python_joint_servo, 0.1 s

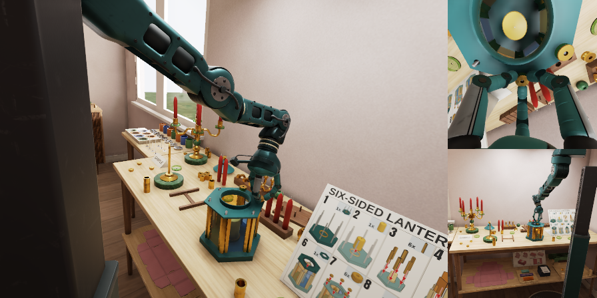R joints 64 51 26 -16 -109 -27, 275 -452 173, 6 -6 -100, 79 -61 8, 19, tips 0 -18 152, 15 9 152, -15 9 151. Torso joints 832. Base. Camera -343 -199 544, 93 -18 -33, -16 -98 9
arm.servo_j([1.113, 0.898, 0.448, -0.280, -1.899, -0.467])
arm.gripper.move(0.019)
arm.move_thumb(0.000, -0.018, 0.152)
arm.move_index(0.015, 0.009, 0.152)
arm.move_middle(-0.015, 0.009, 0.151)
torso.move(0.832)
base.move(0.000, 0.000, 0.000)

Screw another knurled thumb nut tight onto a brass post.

arm.servo_j([1.163, 0.881, 0.502, -0.007, -1.970, -0.006])
arm.gripper.move(0.004)
arm.move_thumb(0.000, -0.003, 0.145)
arm.move_index(-0.002, -0.002, 0.141)
arm.move_middle(0.001, -0.002, 0.141)
